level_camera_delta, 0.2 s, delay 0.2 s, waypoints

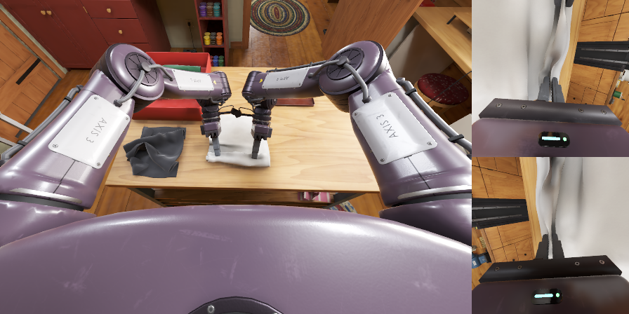R 72 575 308, -15 70 -70, 0 71 71, 7. L -71 576 320, 14 70 -70, 0 -71 -71, 5. Base. Head 0 63. Camera 604, 0 89 46, 100 0 0

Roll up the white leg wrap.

R500496498501500500516 L500498498499500500519 B500500500 E500500
